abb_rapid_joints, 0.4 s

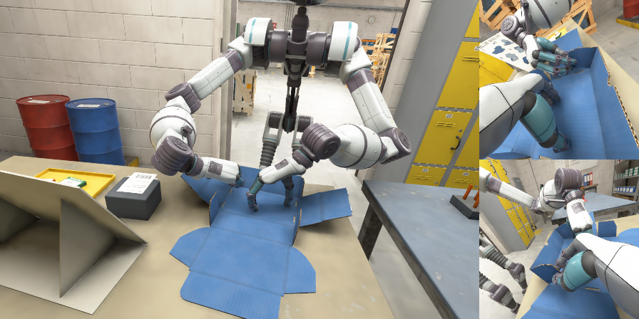R joints 83 28 -61 61 114 -101 -44, 679 -115 58, -71 0 -71, -1 100 1, 1, tips 23 47 153, 32 69 155, 6 69 155. L joints 64 30 -44 98 60 -70 -20, 717 33 22, 1 -1 -100, -45 90 -1, 87, tips 19 -1 152, 30 -109 154, 5 -109 154. Torso joints 459. Base. Camera 1394 99 498, -87 -23 -44, -28 96 6
T_ROB_R: MoveAbsJ [83.1,27.6,-61.4,60.9,113.9,-101.1,-43.7], vmax, fine, tool0;
T_ROB_R: g_MoveTo 1.4;
T_ROB_R: Set_thumb [23.3,47.1,153.0];
T_ROB_R: Set_index [31.6,68.6,154.6];
T_ROB_R: Set_middle [6.3,69.3,154.9];
T_ROB_L: MoveAbsJ [63.9,29.7,-44.1,98.0,60.0,-70.2,-20.2], vmax, fine, tool0;
T_ROB_L: g_MoveTo 86.9;
T_ROB_L: Set_thumb [19.4,-1.4,152.4];
T_ROB_L: Set_index [29.6,-108.6,154.4];
T_ROB_L: Set_middle [5.1,-108.8,153.9];
Set_torso [459.4];
Set_base [0.0,0.0,0.0];

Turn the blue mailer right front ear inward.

T_ROB_R: MoveAbsJ [83.3,27.4,-61.5,60.5,113.8,-101.2,-43.9], vmax, fine, tool0;
T_ROB_R: g_MoveTo 16.3;
T_ROB_R: Set_thumb [22.3,39.1,152.9];
T_ROB_R: Set_index [31.1,76.6,154.6];
T_ROB_R: Set_middle [6.3,76.5,155.0];
T_ROB_L: MoveAbsJ [63.4,29.5,-44.4,97.2,60.1,-69.5,-21.0], vmax, fine, tool0;
T_ROB_L: g_MoveTo 84.1;
T_ROB_L: Set_thumb [21.0,-5.9,153.2];
T_ROB_L: Set_index [30.0,-109.0,154.6];
T_ROB_L: Set_middle [5.4,-110.3,153.9];
Set_base [-0.1,0.0,0.0];
